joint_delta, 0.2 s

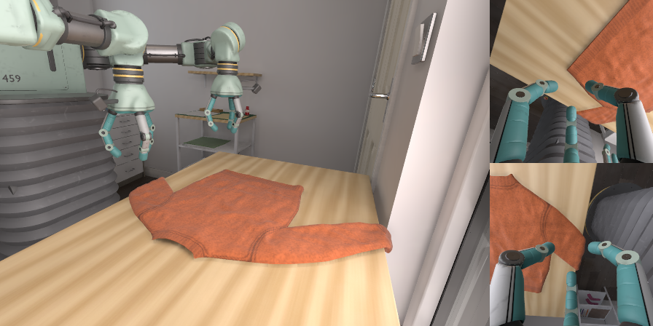R joints 90 10 -88 106 -126 112 79, 409 30 883, 0 0 -100, -94 33 0, 60, tips 0 -38 146, 33 19 147, -33 19 147. L joints 95 51 -90 100 -124 114 -9, 500 293 912, 0 0 -100, 94 -35 0, 49, tips 0 33 147, 28 -16 147, -28 -16 147. Torso joints 290. Base. Camera 869 -364 1050, -39 86 -32, 90 43 5

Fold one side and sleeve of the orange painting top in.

R482477476482488470457501t500500500i500500500m500500500 L476509509498489490565501i500500500m500500500
